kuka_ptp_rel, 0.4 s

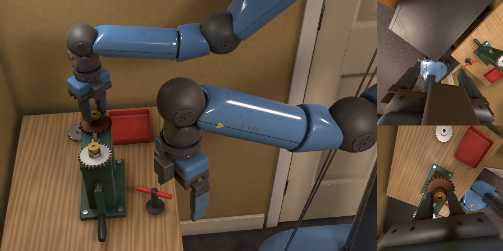R joints 28 41 57 0 -98 -126, 595 -491 240, 0 0 -100, -99 -14 0, 35. L joints -25 53 62 0 -115 25, 637 -46 390, 0 0 -100, 0 -100 0, 94. Torso joints 801. Base. Camera 987 454 1142, -43 -59 -69, -81 58 1

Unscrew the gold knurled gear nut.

R: PTP_REL {A1 0.01, A2 -0.22, A3 0.40, A4 0.08, A5 -0.08, A6 47.27}
